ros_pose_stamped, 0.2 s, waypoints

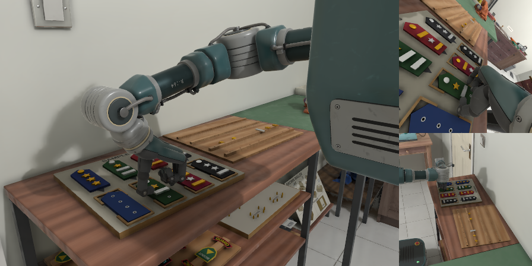R 426 78 873, 0 0 -100, 0 -100 0, 23, tips 16 20 107, 16 74 108, 7 43 73, -10 40 63, -21 39 58. Base. Camera -37 399 1175, 70 -65 -30, -68 -73 -1
pose: {position: {x: 0.4257, y: 0.0779, z: 0.8725}, orientation: {x: 1.000, y: 0.002, z: -0.002, w: 0.002}}
gripper: {position: 0.0233}
thumb: {thumb_x: 0.0163, thumb_y: 0.0202, thumb_z: 0.1068}
index: {index_x: 0.0164, index_y: 0.0735, index_z: 0.1081}
middle: {middle_x: 0.0067, middle_y: 0.0434, middle_z: 0.0734}
ring: {ring_x: -0.0097, ring_y: 0.0401, ring_z: 0.0632}
little: {little_x: -0.0214, little_y: 0.0392, little_z: 0.0584}
base: {forward: 0.0000, left: 0.0000, turn_left: 0.000}

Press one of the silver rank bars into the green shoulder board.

pose: {position: {x: 0.4252, y: 0.0913, z: 0.8783}, orientation: {x: 0.999, y: 0.002, z: 0.000, w: -0.034}}
thumb: {thumb_x: 0.0162, thumb_y: 0.0203, thumb_z: 0.1068}
index: {index_x: 0.0160, index_y: 0.0736, index_z: 0.1080}
middle: {middle_x: 0.0067, middle_y: 0.0435, middle_z: 0.0736}
ring: {ring_x: -0.0097, ring_y: 0.0400, ring_z: 0.0645}
little: {little_x: -0.0215, little_y: 0.0393, little_z: 0.0598}
base: {forward: 0.0001, left: 0.0002, turn_left: 0.000}
